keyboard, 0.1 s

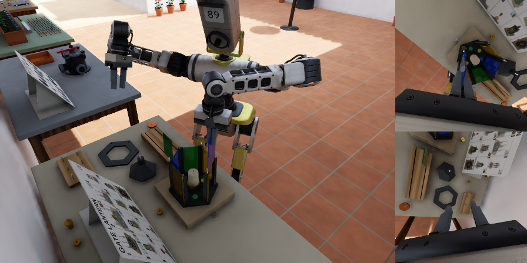R -322 485 922, -14 92 -36, -34 -39 -85, 42. L 40 560 665, -1 100 -1, -92 0 38, 2. Base. Camera 873, -1 62 79, 100 1 0

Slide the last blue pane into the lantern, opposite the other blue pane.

L> f2 x2
